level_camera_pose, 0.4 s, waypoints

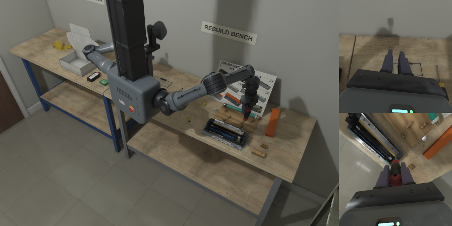R 450 1096 1211, 0 100 0, 92 0 38, 31. L -162 1123 1913, 53 64 56, 72 0 -69, 18. Base. Camera 1316, -1 67 74, 100 2 0
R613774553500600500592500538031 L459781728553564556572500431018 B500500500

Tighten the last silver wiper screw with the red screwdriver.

R612774553500600500583500556022
